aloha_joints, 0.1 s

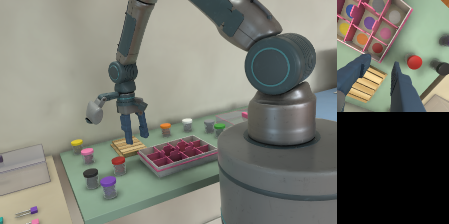R joints -19 43 106 5 31 5, 532 188 95, -1 4 -100, -18 98 4, 53. Torso joints 207. Base. Camera -428 563 482, 84 -47 -28, -51 -85 -10
[-0.338, 0.744, 1.852, 0.085, 0.542, 0.085, 0.59, 0.207, 0.000, 0.000, 0.000]

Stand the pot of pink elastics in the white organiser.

[-0.380, 0.831, 1.654, 0.121, 0.651, -0.053, 0.59, 0.207, 0.000, 0.000, 0.000]
